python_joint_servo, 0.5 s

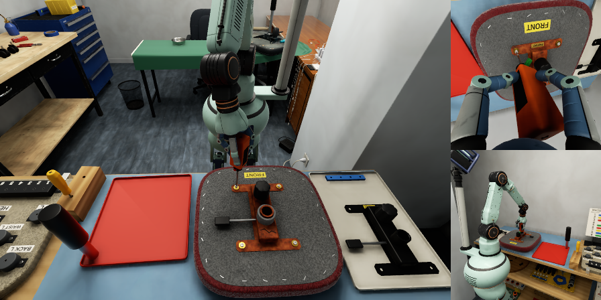R joints 12 10 125 25 36 -87, 407 -27 233, 17 20 -96, 55 79 26, 38, tips 0 -21 144, 22 14 145, -29 17 146. Torso joints 312. Base. Camera 866 -80 679, -73 2 -68, 2 100 1
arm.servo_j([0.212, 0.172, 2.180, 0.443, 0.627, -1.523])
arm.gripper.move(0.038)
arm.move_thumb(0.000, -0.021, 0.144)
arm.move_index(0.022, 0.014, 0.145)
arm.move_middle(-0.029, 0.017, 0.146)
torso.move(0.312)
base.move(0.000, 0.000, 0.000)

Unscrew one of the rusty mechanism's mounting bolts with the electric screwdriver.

arm.servo_j([0.208, 0.187, 2.180, 0.440, 0.619, -1.520])
arm.gripper.move(0.024)
arm.move_thumb(0.000, -0.002, 0.134)
arm.move_index(-0.008, -0.004, 0.126)
arm.move_middle(0.003, -0.001, 0.129)
